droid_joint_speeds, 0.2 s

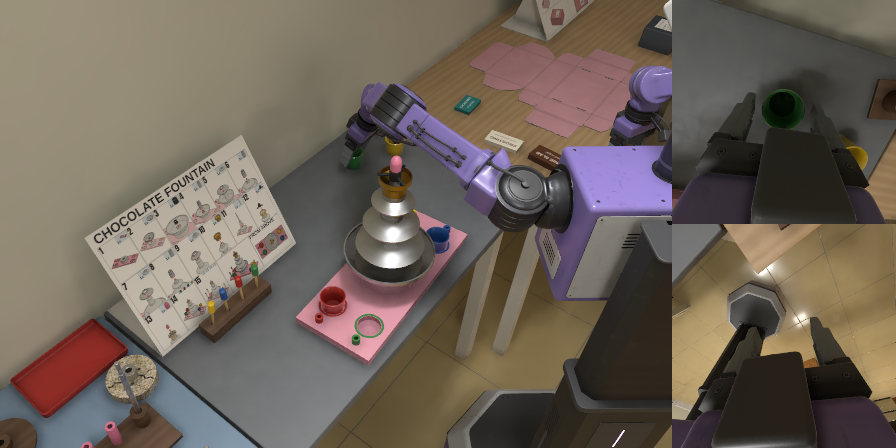R joints 131 36 52 120 -44 -78 62, 410 -119 171, 0 0 -100, 48 -88 0, 72. L joints 111 47 29 67 -61 -56 84, 607 521 45, 20 28 -94, 81 -59 0, 78. Torso joints 742. Base. Camera -751 581 1116, 71 -1 -71, -1 -100 0

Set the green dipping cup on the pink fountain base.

[-0.01, -0.01, 0.00, -0.01, 0.00, 0.00, 0.00, 0.24, -0.01, -0.01, 0.00, -0.02, 0.01, 0.00, -0.01, 0.17, 0.000, 0.000, 0.000, 0.00]
